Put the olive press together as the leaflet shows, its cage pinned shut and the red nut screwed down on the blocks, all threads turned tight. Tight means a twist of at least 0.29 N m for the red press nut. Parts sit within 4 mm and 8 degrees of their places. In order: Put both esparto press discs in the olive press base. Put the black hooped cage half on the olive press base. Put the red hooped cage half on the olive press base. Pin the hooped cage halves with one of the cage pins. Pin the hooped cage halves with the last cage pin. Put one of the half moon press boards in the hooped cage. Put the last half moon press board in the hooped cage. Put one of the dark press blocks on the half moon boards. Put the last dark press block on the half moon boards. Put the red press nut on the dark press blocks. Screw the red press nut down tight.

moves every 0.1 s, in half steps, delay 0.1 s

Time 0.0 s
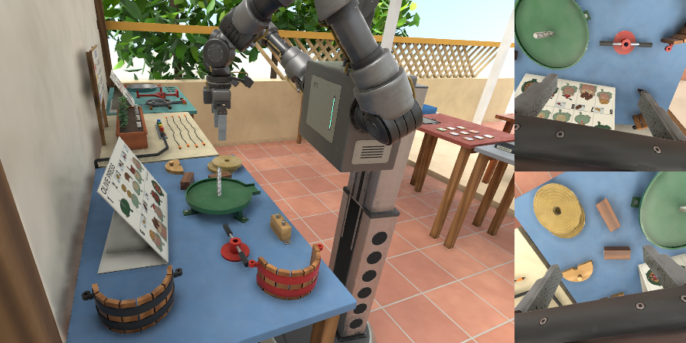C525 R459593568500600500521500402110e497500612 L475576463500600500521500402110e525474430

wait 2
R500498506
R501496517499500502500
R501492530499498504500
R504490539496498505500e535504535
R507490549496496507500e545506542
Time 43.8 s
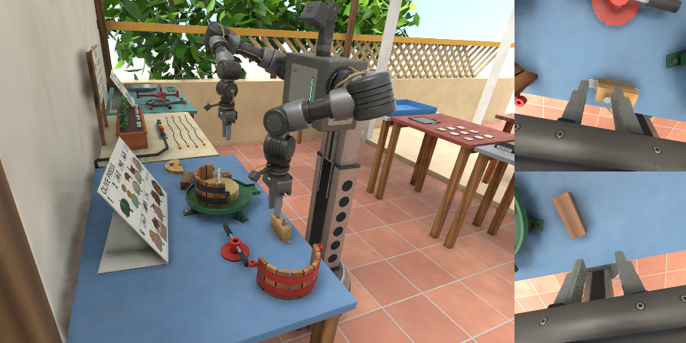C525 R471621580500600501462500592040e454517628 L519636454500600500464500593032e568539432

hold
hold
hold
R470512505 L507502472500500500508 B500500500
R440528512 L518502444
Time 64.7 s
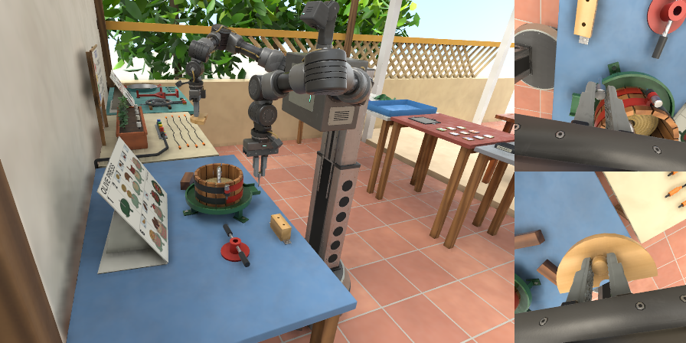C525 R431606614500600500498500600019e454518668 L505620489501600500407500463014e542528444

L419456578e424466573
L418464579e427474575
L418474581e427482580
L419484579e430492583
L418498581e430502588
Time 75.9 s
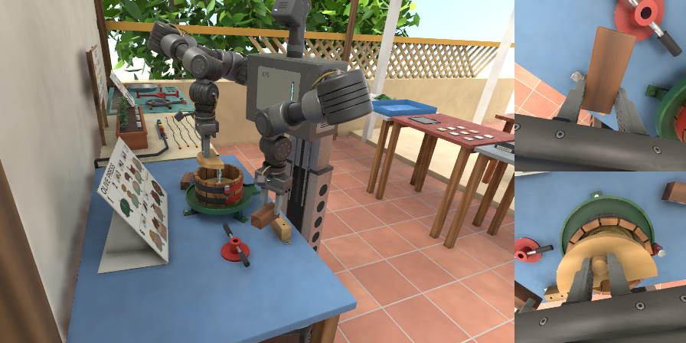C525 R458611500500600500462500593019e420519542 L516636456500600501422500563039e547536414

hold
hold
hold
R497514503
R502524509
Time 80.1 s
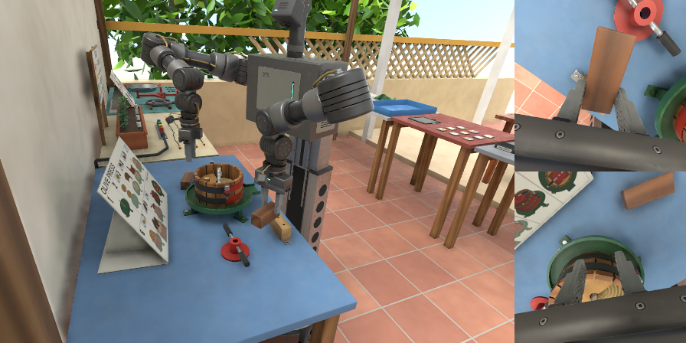C525 R437624526500600500526500596039e400530571 L516636457500600500422500563039e547536414

R415518570500566500500
R410522564501568499500e479518599
R406526557501568499500e487518587
R402528550501570501500
R403530544501568501500
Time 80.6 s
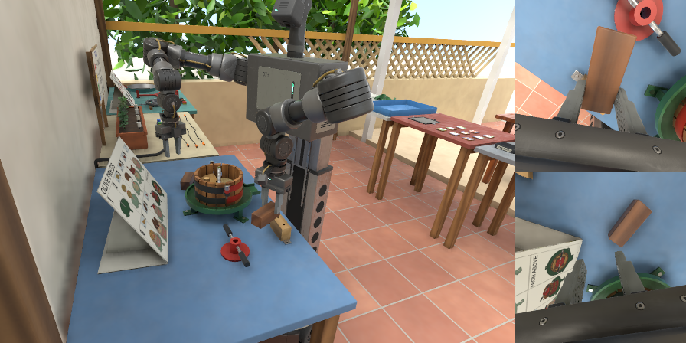C525 R417628541501600500572499570039e395535592 L516636457500600500422500563039e547536414

R400534538501568501500
R398538533499568501500
R397540525499568501500
R397540523500568500500
R397542517501566501500e497528494
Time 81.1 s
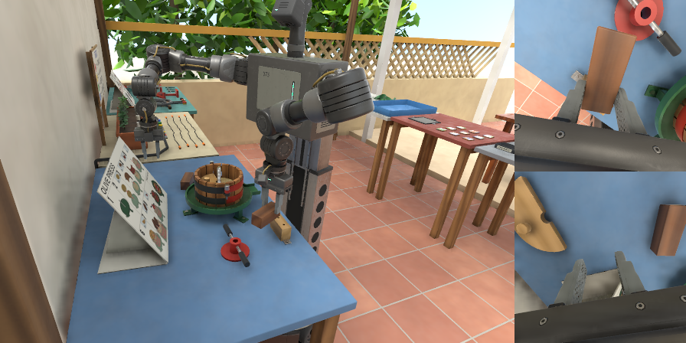C525 R392637550501600500599499517039e394542605 L516636457500600500422500563039e547536414

R397542514500564503500e498524483
R397542511500564503500
R399540510499562501500
R415538509500556500500
R432530508499544501500
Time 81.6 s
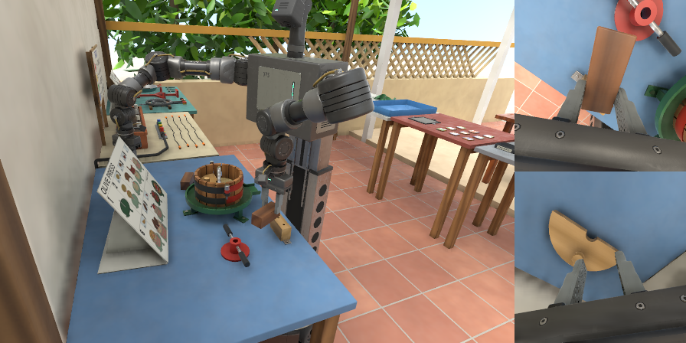C525 R366648555501600500592499460039e394550600 L516636457500600500422500563039e547536414

R463516501500524503500
R487504498
R500498497
hold
hold
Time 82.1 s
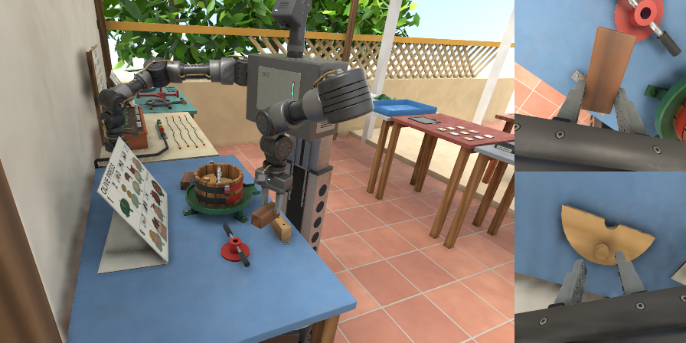C525 R356652556500600500582500442039e394555595 L516636457500600500422500563039e547536414

hold
hold
R500498497
hold
hold
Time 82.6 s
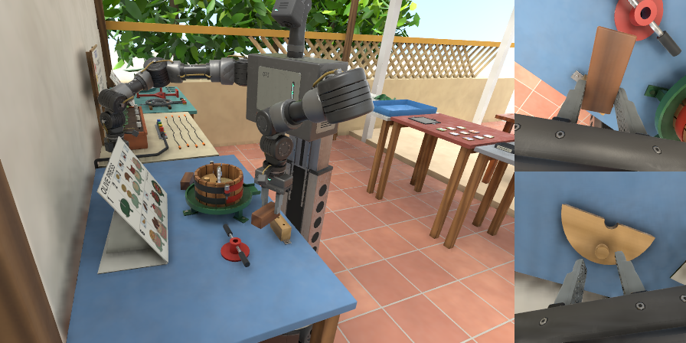C525 R356652555500600500582500442039e394555595 L516636457500600500422500563039e547536414

hold
R501524499
R503548500
R503558500
R501550499499500499500
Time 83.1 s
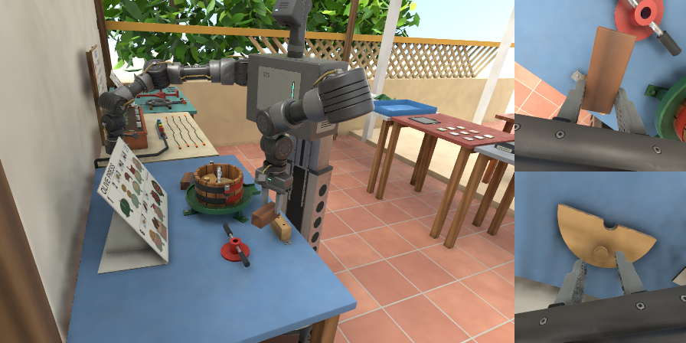C525 R357656555500600500582500442039e394558594 L516636457500600500422500563039e547536414

R500530500
hold
hold
hold
hold
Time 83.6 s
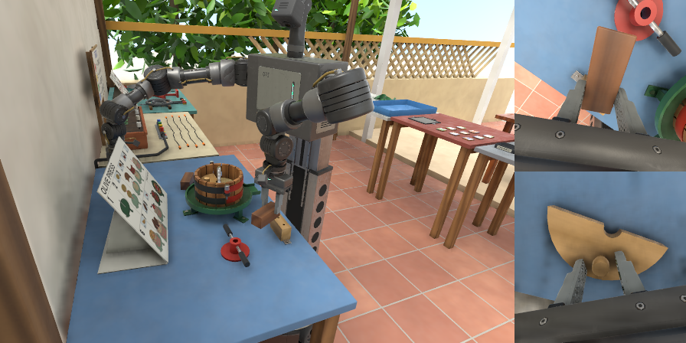C525 R357663555501600500582499442039e395562592 L516636457500600500422500563039e547536414

R500500500500500500460
hold
hold
hold
hold
hold
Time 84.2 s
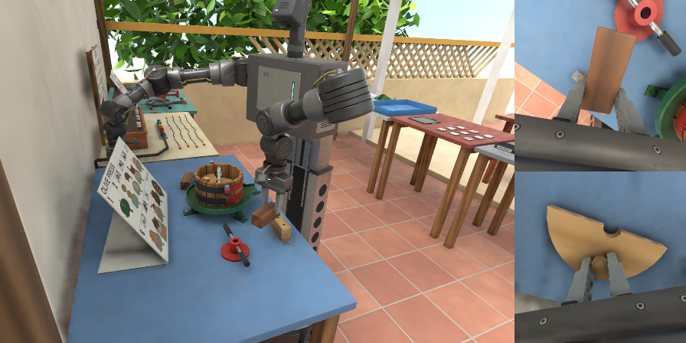C525 R357663555501600500582499442020e395562592 L516636457500600500422500563039e547536414

R504484499500498500500
R510458499500494500500
R530434495500480500500e493448531
R557424489500460500500e495436539
R583426485500442500500e498438542
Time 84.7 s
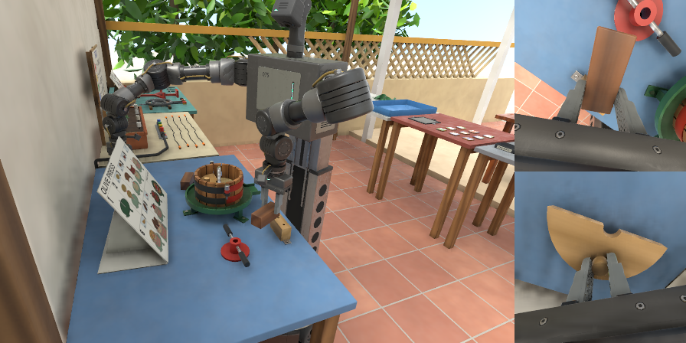C525 R360655554500600500587499450019e394557596 L516636457500600500422500563039e547536414

R594432483500432500500e501444534
R600442483501430499500
R599446481501428499500
R600450480501428499500
R600452480500428497500
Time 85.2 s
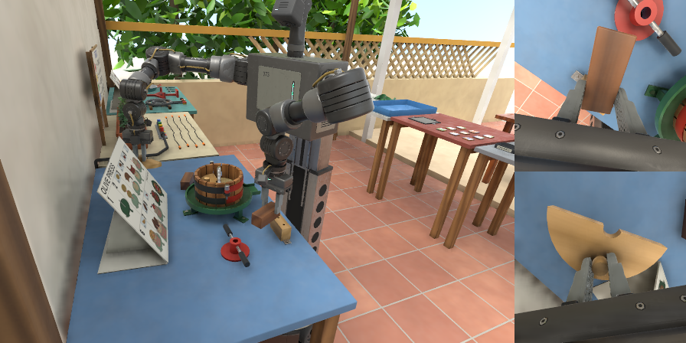C525 R384639550500600500600500507019e394544604 L516636457500600500422500563039e547536414

R602452479499428499500
R602454476500426500500e504462472
R602456473501426499500e505460458
R601458469501428499500e506464449
R601460466501428499500e508468440
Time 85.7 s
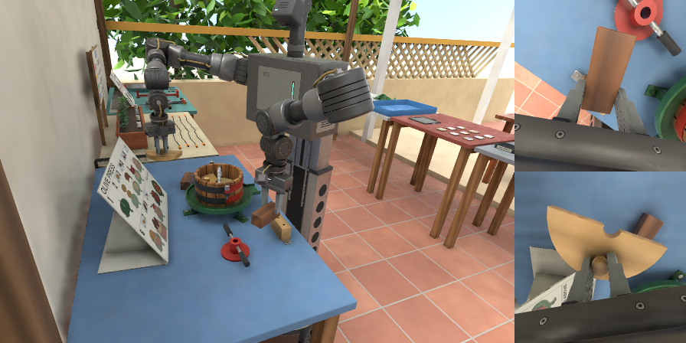C525 R412626543500600500572500570019e395533597 L516636457500600500422500563039e547536414

R600464464500428500500e512464430
R601466463501428499500e516462422
R600468462501428499500e522466413
R600470459501428499500e526468409
R599472454499428499500e538468404
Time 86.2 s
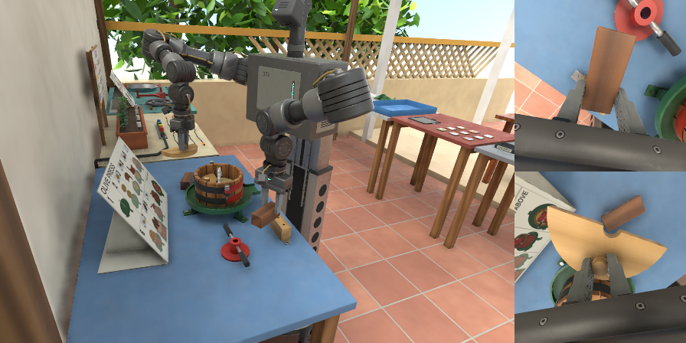C525 R434619535500600500523500597019e399526581 L516636457500600500422500563039e547536414

R599474452499430499500
R599478452500430500500
R599480449500430500500
R596482449500430500500
R596486449499430499500
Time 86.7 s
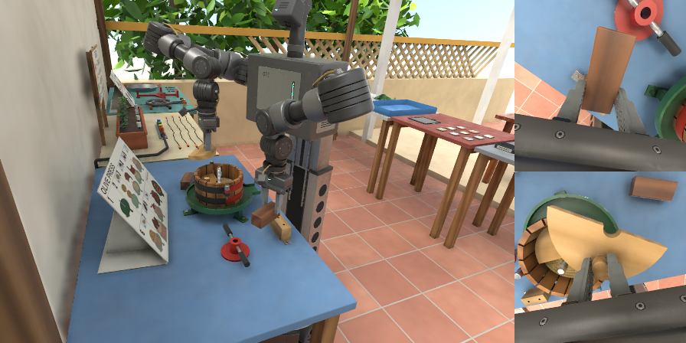C525 R462612521500600500456500590019e414518550 L516636456500600500422500563039e547536414

R596494449499430499500
R586508455500438500500e565502420
R563524468500454500500e553514436
R535526482500474500500e530518462
R513516494499490499500e511512485
